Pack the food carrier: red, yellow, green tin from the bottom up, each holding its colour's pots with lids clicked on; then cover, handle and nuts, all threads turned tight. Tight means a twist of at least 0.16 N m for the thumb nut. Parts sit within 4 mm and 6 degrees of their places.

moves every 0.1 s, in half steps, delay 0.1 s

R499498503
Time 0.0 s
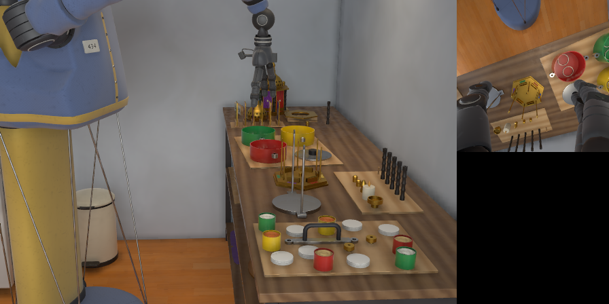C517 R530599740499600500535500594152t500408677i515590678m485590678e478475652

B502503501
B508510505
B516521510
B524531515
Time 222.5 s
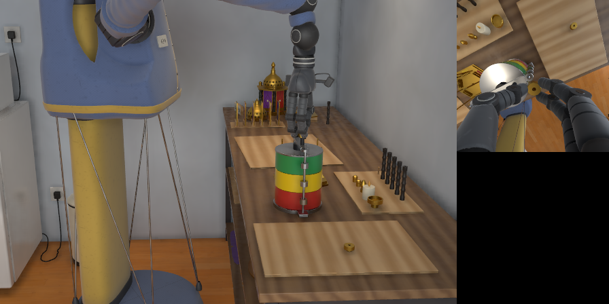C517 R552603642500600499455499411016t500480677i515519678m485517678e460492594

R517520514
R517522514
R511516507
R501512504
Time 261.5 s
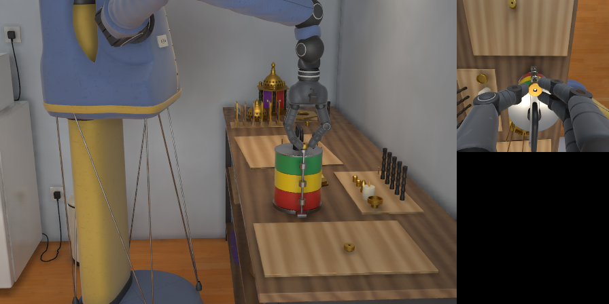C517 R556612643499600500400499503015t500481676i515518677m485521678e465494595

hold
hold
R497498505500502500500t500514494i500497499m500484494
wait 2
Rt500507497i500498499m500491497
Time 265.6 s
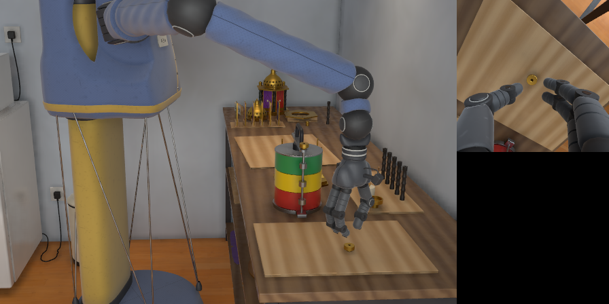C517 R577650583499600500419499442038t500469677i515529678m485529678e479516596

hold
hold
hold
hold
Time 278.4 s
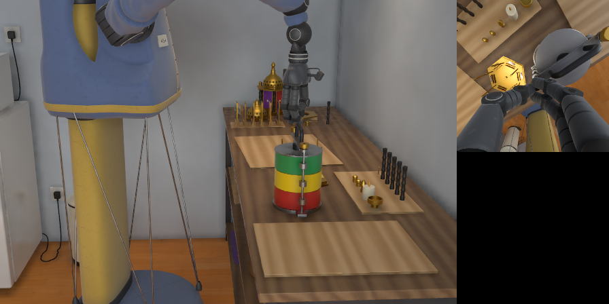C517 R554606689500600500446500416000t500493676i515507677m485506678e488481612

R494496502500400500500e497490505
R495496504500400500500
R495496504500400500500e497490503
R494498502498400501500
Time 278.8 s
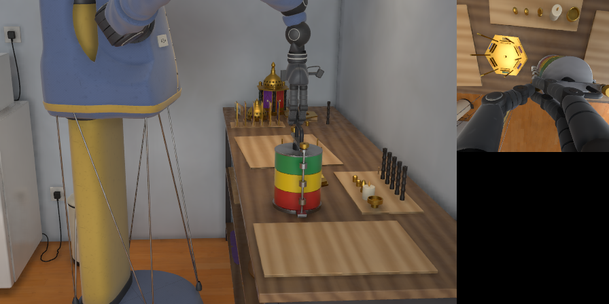C517 R553606688500600500515500401000t500493676i515508677m485506678e487478613

R494498502497400499500e494490500
R494498502500404500500
R496506499500436500500
R498516501
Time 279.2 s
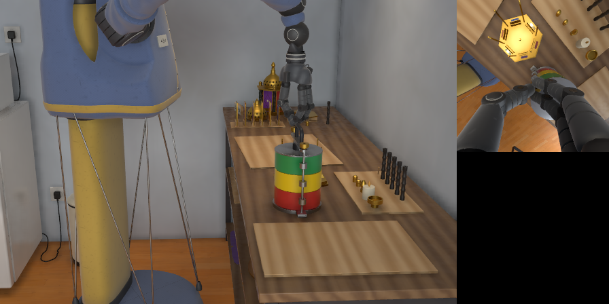C517 R552606688500600500575500434000t500493676i515508677m485506678e487475614

R499514503500496500500
hold
hold
R499508504500542500500e503510497
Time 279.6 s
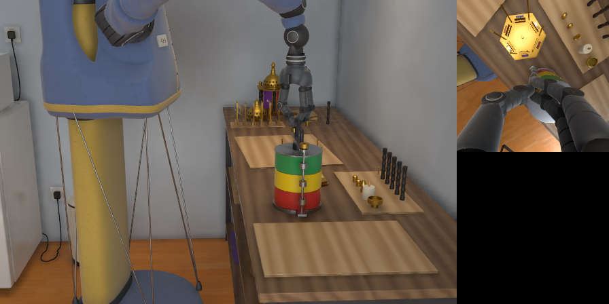C517 R552607688500600499578500437000t500493676i515507677m485505677e487476614

R500508506502582499500m500498500e502516493
R500508506502600499500t500502499i500499500m500499500e503522491
R500508506502600499500t500509496i500494498m500491498e503524491
R500508506502602499500t500505498i500496499m500494499e503524491
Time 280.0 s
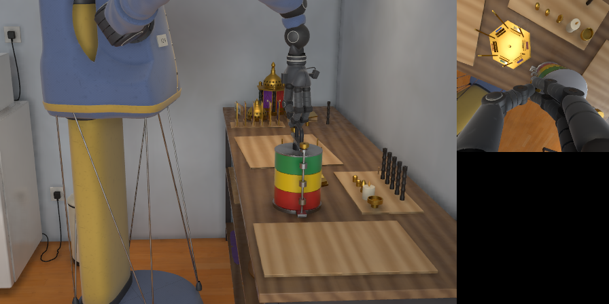C517 R553607688500600499534499406000t500493676i515507677m485505677e488477614

R500508506502602499500t500505498m500493499e503526491
R499508504502602499500t500506497i500497499m500493498e500528487
R497508503502602499500t500507497i500496498m500495498e500528487
R497508503502602499500i500495498m500494498e500526487
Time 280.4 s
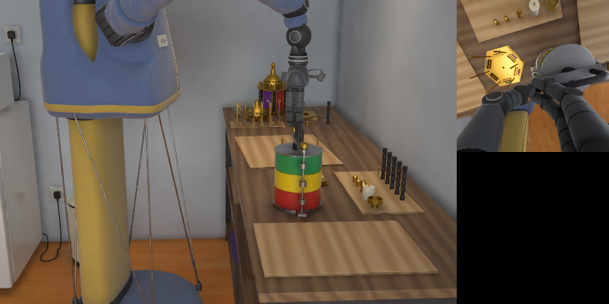C517 R554607688500600499463499407000t500494675i515506677m485504677e489480613

R499508504502604499500t500508496i500495498m500494498e498524486
R499506503502602499500t500508496m500493498e496524487
R499506503502602499500t500509495i500494497m500492497
R499506503500602500500t500510495m500490497
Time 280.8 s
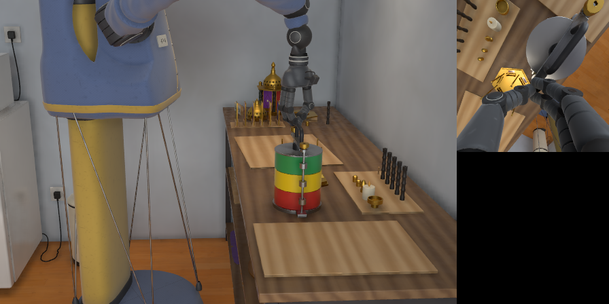C517 R554608688500600500411500455000t500494675i515505676m485504677e488483612

R498506501500602500500i500493497m500489496e499522490
R498506501500604500500t500512494
R496506501502602499500i500493497m500489496e495518489
R494506500502602499500t500513493i500492496m500489495
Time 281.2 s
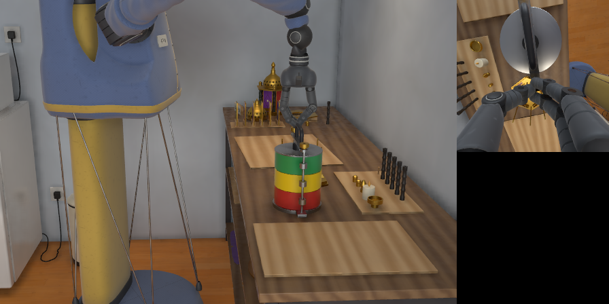C517 R555608687500600500403500526000t500493675i515504676m485503677e488486610

R493504498500602500500t500514493m500488495
R491504499501602502500t500515492i500493497e497520490
R490504501503602501500t500516492m500488494e495516491
R489504504503602501500i500492497m500488494e495518491
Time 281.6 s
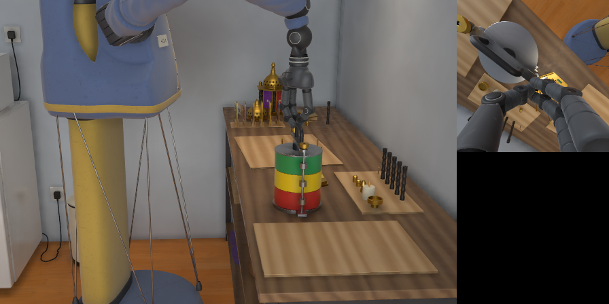C517 R554608686501600500445500583000t500493675i515503675m485502677e487489608

R489504505501602502500t500518491i500492496m500487493e499522490
R489504505501602502500i500491496e500522492
R490504509503602501500t500519490m500487493e497520490
R490504509502602499500t500520489i500490495m500486493e497520490
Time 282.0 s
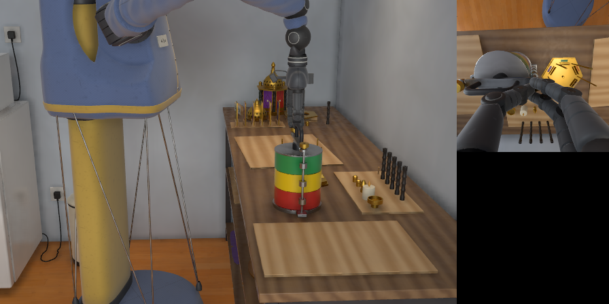C517 R553608685501600499514500599000t500492676i515503675m485501676e487491607

R491504511502602499500t500521489e500522492
R493504513503602501500i500489494e500520492
R494504514504600501500t500522488m500486492e498518492
R496504514504600499500t500523487i500488494m500486492e498518494
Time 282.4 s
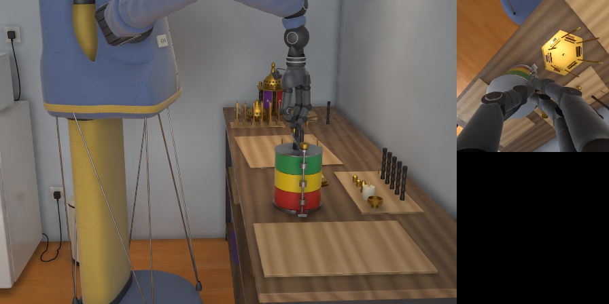C517 R552608686500600499582500557000t500492675i515502675m485500676e487493607

R498504513502598499500m500485492e500518494
R500504513502598499500t500524486i500487493e500520494
R502504512502600499500m500485492e497516490
R500496508502572499500e493506492
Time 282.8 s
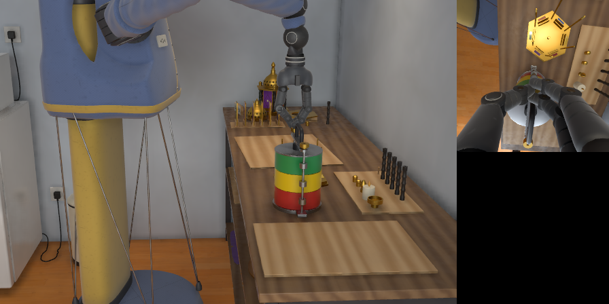C517 R552608687500600499600500500000t500493675i515502675m485499675e488495607

R500486506502534499500e491488497
R501482502501484497500m500484491e486468502
R500486500499442498500t500523487m500486491e485468500
R496494499500418500500m500485491e489486497
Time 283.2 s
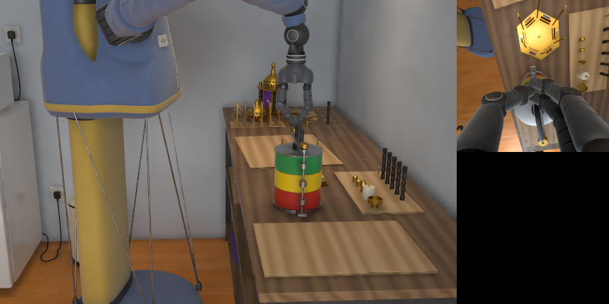C517 R552606687500600500599500489000t500494675i515502675m485501676e487491607

R496498499500410500500
R499496498500406500500e493496498
R502498499500404500500
R503496501498406501500e498492501
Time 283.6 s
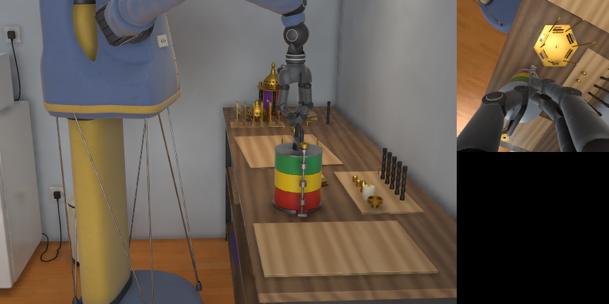C517 R552606687500600500585500552000t500495674i515503675m485502676e486488608

R501498502498406501500t500516491i500491496m500490495
R501496502499402498500t500510494i500496498m500494497e496492501
R501498502500400500500t500504497i500501500m500499499
R503496501500400500500t500498500i500505502m500503501e499492503
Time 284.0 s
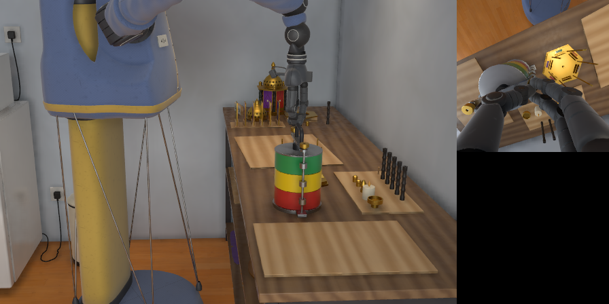C517 R553606686500600501522499597000t500494674i515504676m485503676e486486608

R503498501498400501500t500497501i500505502m500504502
R503498503497400499500m500504501e501490504
R501498504499402498500t500498500m500503501
R499496504500402500500t500502498i500498499m500499499
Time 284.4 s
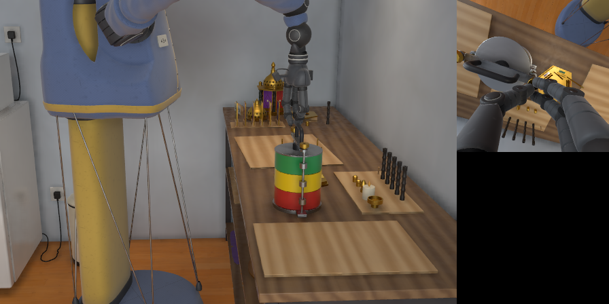C517 R554606686500600500460500592000t500491675i515508677m485506677e486484610

R499498504500402500500t500513493i500490495m500490495
R502498506498404501500t500522488i500482491m500482491
R500498506497404499500i500485493
R500496506499400498500t500512494i500491496m500489495
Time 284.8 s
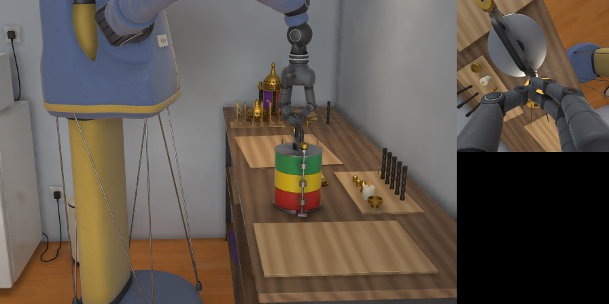C517 R554606687500600500407500536000t500496673i515505675m485504676e487483611

R498496507500400500500t500506497i500496498m500494497e499492504
R498496507500400500500t500500499i500500501m500499500
R498496507498400501500t500495502i500504502m500503502e502486508
R497498505498400501500
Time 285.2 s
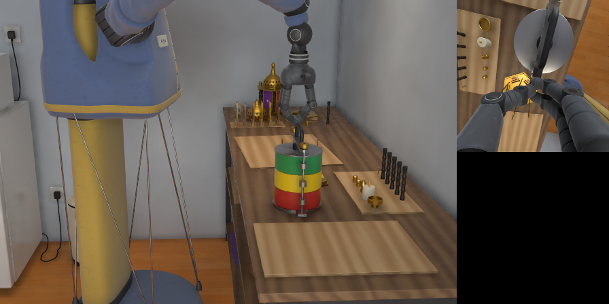C517 R554606688500600501404500473000t500494673i515506677m485505677e487481612

R497498505500400500500m500502501e499488504
R495498506500402500500m500501500
R495496504499402498500t500510495i500492496m500492496
R495496504499400498500t500520490i500484493m500484492e497490503
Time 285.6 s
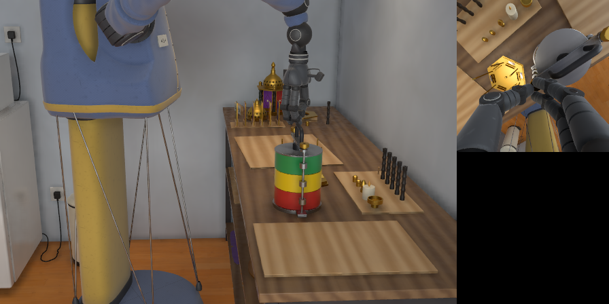C517 R554606688499600500454500411000t500492674i515507677m485506677e488477614

R495496504500400500500t500523487i500482491m500481490
R493498504498400501500t500515491i500488494m500487493e497488505
R492498502498400501500t500509495i500493497m500492496e497490505
R494496502500400500500t500503498i500498499m500496498e495488504
